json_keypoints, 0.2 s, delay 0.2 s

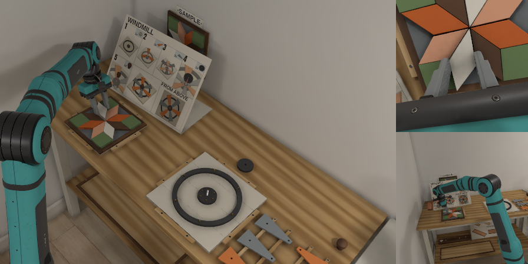R 555 514 43, 5 -24 -97, -98 -19 0, 37. Camera 74 -638 1176, 45 54 -71, 81 -59 7
{"arm": {"points": [549.2, 542.7, 159.2, 582.7, 519.6, 42.8, 526.7, 509.0, 42.8]}}

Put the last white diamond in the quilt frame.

{"arm": {"points": [550.1, 542.8, 154.7, 580.4, 518.9, 38.3, 530.5, 509.7, 38.2]}}
